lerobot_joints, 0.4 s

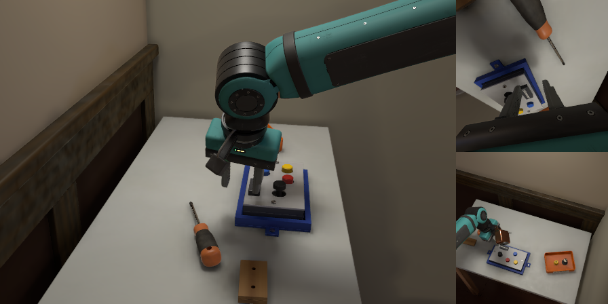R joints -11 10 102 -26 66 103, 755 50 73, 15 -37 -92, 98 17 9, 43. Camera 497 747 470, 34 -84 -42, -92 -39 3
{"j1.pos": -11.4, "j2.pos": 9.6, "j3.pos": 101.7, "j4.pos": -25.5, "j5.pos": 66.3, "j6.pos": 102.8, "grip.pos": 39}

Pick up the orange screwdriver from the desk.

{"j1.pos": -19.6, "j2.pos": 10.5, "j3.pos": 103.1, "j4.pos": -36.4, "j5.pos": 63.7, "j6.pos": 98.9, "grip.pos": 39}
